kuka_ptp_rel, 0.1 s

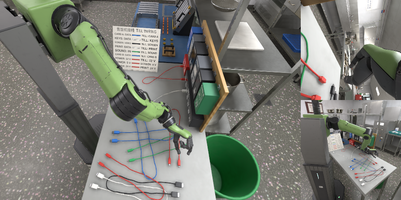R joints -54 74 97 -85 94, 144 -686 922, -52 -58 -63, 52 -80 30, 15, tips 15 25 124, 15 67 125, 6 44 75, -10 40 66. Torso joints 790. Base. Camera -147 -728 1628, 45 41 -79, 69 -72 2

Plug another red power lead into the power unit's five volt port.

PTP_REL {A1 1.34, A2 -1.63, A3 -1.70, A4 3.02, A5 -4.72}
GRIP(15.0)
